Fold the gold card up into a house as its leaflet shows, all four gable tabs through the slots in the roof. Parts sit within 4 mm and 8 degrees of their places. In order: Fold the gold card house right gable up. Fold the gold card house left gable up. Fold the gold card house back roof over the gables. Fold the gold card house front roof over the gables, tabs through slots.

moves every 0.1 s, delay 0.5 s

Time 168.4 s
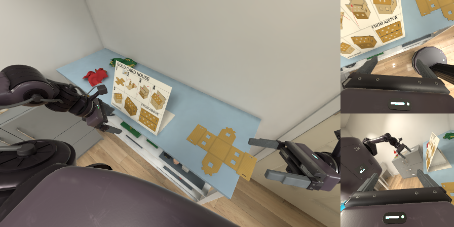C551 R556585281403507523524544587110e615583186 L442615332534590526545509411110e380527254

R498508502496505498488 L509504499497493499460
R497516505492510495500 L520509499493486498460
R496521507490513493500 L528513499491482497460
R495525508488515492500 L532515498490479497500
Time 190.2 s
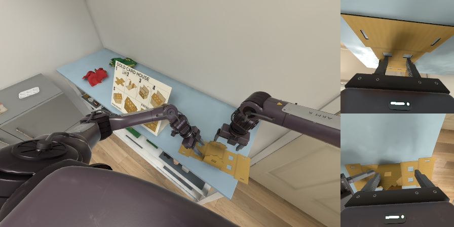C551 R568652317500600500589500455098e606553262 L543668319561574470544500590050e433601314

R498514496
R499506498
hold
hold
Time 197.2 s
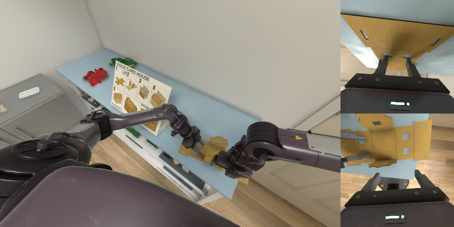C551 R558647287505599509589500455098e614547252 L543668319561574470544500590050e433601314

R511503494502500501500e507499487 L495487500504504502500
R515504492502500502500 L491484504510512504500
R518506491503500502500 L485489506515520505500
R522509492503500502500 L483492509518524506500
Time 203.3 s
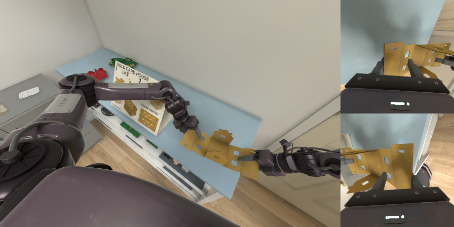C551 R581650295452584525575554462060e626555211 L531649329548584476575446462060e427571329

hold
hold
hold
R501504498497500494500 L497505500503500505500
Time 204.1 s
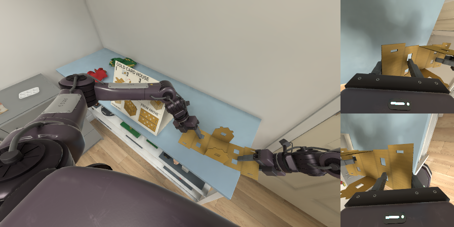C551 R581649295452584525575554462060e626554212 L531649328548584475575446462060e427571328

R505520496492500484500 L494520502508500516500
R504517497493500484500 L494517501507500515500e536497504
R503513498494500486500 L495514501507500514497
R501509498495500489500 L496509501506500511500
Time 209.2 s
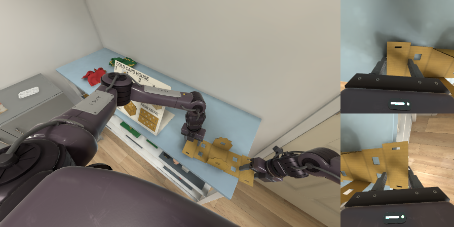C551 R592669290475596513586528456060e625557223 L530666329507600496589492455060e455572332

R493485502 L508486495500500499500e510483501
R491483504501500501500 L509486494498500496500e503489501
R489481504502500504500 L510484493497500494500
R488480505503500505500 L511483493496500492500
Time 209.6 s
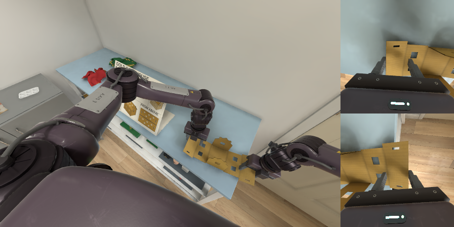C551 R591666290490599505588512455060e623554230 L532661328501600499589498455061e461568332

R491488503502500504500 L507490495
R495495502
hold
L499499500
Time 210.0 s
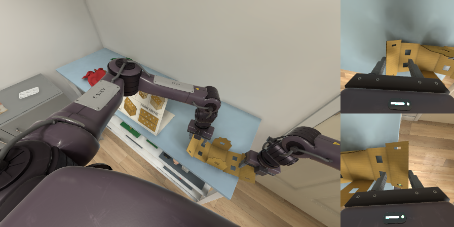C551 R589659291495600503589505455060e622552234 L536655326503600498589497455061e465562332

hold
R497498500 L498500499500500498500
R492492502 L497502500498500495500
R486486505 L497503501496500491500
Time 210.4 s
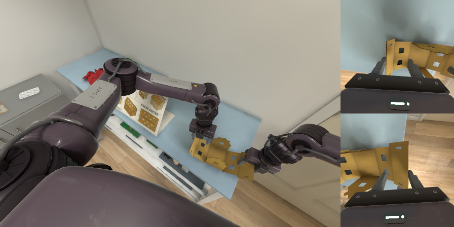C551 R586655292491599505589510455060e623550232 L539652325509600495589490455061e463561333

R482484508499500497500 L497503501495500490500
R480484509497501495500 L499502499495500492500
R478485509497500495500 L501500499497500494500
R478486510498500496500 L502498498498500495500
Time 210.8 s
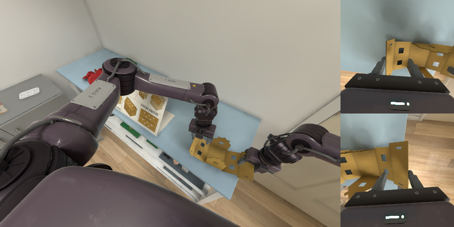C551 R586655293491599505589510455060e622550232 L538652325510599495588488455061e461561333

R477487510500500501500 L503498497
R478490509502500504500 L503499497
R487495504502500503500
L501499498
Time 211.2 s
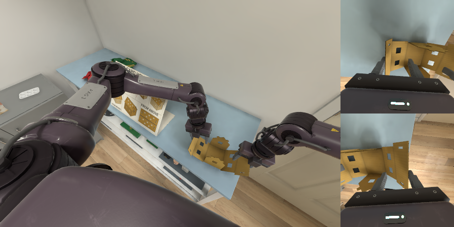C551 R579648296496600502589505454060e620547238 L538653325522597488586475456061e452564333

hold
hold
hold
hold
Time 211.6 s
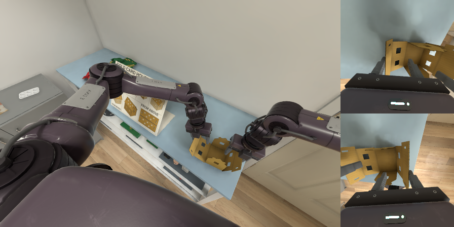C551 R569643301495600503589506454060e617546246 L540653324526596487585471456061e451565333

hold
hold
R494497502503500507500 L503495498497500494500
R489495504507500514500e512505477 L507489496494500488500
R490495503508500516500 L509486494494500486500
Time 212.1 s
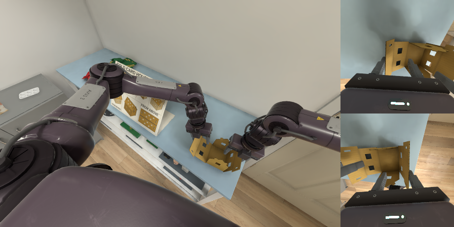C551 R569643301494600503589507454060e616546246 L540653324526596487585471456061e451565333

R493496502508500517500 L512485492494500487500
R496497501509500517500 L514488492495500490500
R498498500509500516500 L516491491496500493500
R498498500507500515500 L516494491497500494500
R498498501506500513500 L515495492497500493500
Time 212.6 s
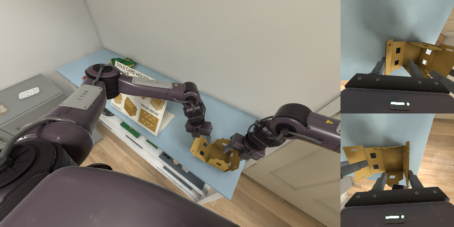C551 R567642302484598508587518455060e619546240 L541651324534592482582462458061e446566333

R497498501506500511500 L514496492496500492500
R495497501506500510500 L513497492496500492500
R496496501505500510500 L513497492496500492500
R497496500504500509500 L513497493496500492500e502505499
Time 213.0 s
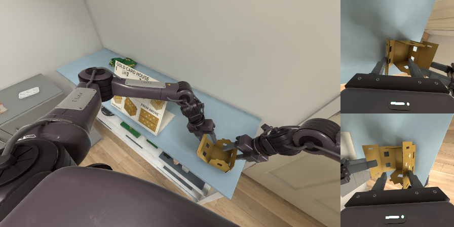C551 R565640303463591519581541458060e624551226 L546646321547585476576448461061e442568332

R498494500504500507500 L511497494497500492500e501505499
R498493500503500506500 L508496495497500493500
R498494500502500504500 L504497497
L501498499
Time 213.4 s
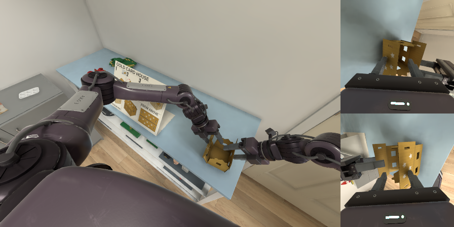C551 R564640304447580527571560463060e625555218 L553644318555579472570438464061e442572332

hold
R498500499
hold
hold
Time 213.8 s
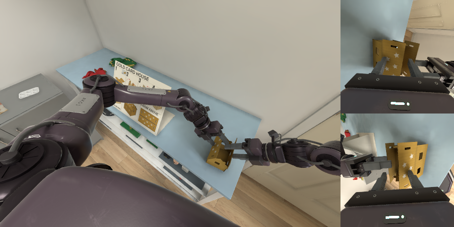C551 R564638304438571532563570467060e626556214 L559643315563570467562429468060e441574331

R497500500 L499500498
hold
L499500498
hold
R498499499
hold
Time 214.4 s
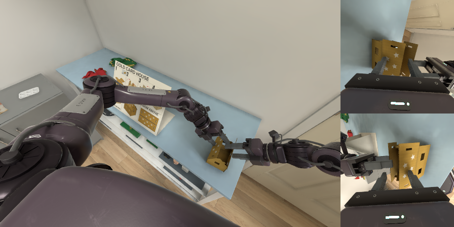C551 R563637304436570533562572468060e626557213 L560642315565569467561427469061e442574331

R498500500 L501498498500500499500
R497500500501500501500 L503496498499500498500
R495500501501500502500 L504494497499500498500
R494499502501500503500 L504494497499500498500
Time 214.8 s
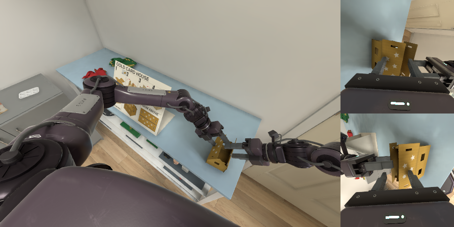C551 R563637304436570533562572468060e626557213 L560642314565569467561427469061e442574331

R493500503 L504495496499500498500
R492501503501500502500 L504496497
R493501502 L503497497
R496501500501500501500
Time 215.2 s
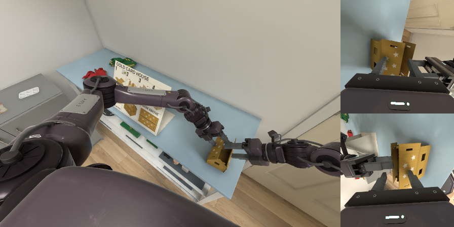C551 R563637304436569533561572468060e626557213 L560642314565568466560426469061e442575331

R498500500
hold
hold
R495500499 L498498497500500499500
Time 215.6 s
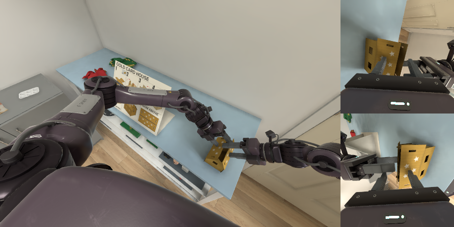C551 R561637305434567534559574469060e626558215 L562640313566566465559425470061e443575331

R491501498501500501500 L497497495499500498500
R490502499 L499499495
R493503500501500501500 L502501496
R495502501e499499506 L503502497
L503502497
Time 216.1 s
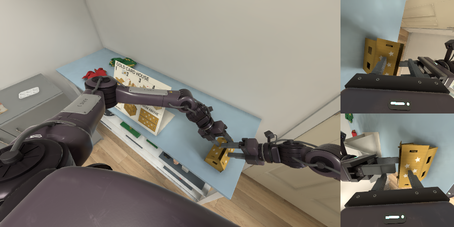C551 R560638306433566534558575470060e626558215 L563639312567566465559425470061e443575331

R496502501500499501500
R496501500 L502501498
R499497499 L499497499
R502494498 L496494500
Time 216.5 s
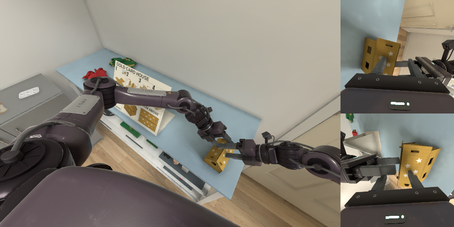C551 R558639306433565535558576470060e626559215 L562639311567565465558424470061e442575331

R502495498 L496494501
R500497497
R499499498 L498499499500500499500
hold
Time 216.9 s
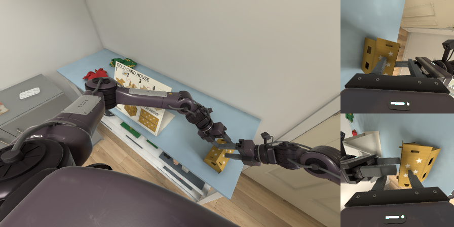C551 R558640306433565535558576470060e626560216 L563640312567566465558425470061e443576331

hold
L499499500
R500499499 L499499501
L499498501
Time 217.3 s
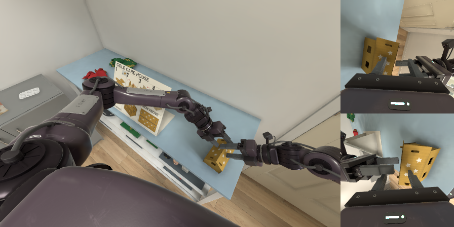C551 R558638305432565535557576471060e625559214 L562639311567565465558424470060e441575330

R500499500
hold
hold
hold
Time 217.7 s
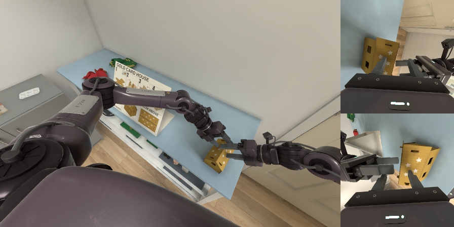C551 R558638305432564535557577471060e625559214 L561639311568564465557424471060e441575330

R509490493500500499530 L487490504501500501529
R520481487500501497500 L476481508502499502500
R522481484499502492500 L472480506505498505500
R520486483498502487500 L471486500509498509500
R519489484498503485500 L472489499511497511500
